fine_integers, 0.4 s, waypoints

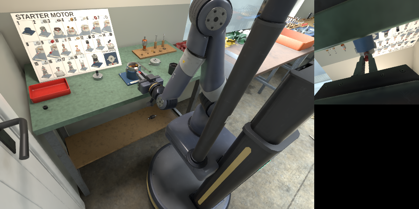R 370 210 916, 100 5 0, -5 100 0, 13. Base. Camera -227 519 1353, 59 -43 -69, -51 -85 9
37046,21011,91612,-362,15693,391,1295,0,0,0

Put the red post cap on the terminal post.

37132,20912,91684,-347,15691,380,849,0,2,0
